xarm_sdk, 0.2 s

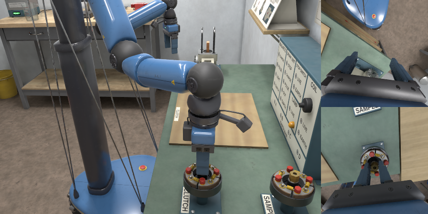R 436 -570 131, 0 0 -100, -2 -100 0, 27. L 258 284 154, 0 0 -100, -44 90 0, 94. Base. Camera 438 -1113 593, -15 86 -48, 99 15 -5
right.set_servo_cartesian([436.1, -570.4, 131.2, 180.0, 0.0, -1.1])
right.set_gripper_position(245)
left.set_servo_cartesian([258.4, 283.9, 154.2, 179.9, 0.1, -153.8])
left.set_gripper_position(850)
base.move(0.0, 0.0, 0.0)

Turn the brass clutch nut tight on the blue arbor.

right.set_servo_cartesian([436.2, -570.5, 132.0, 180.0, 0.0, 25.4])
left.set_servo_cartesian([258.7, 284.1, 153.9, 179.9, 0.1, -153.8])
base.move(-0.2, 0.1, 0.0)
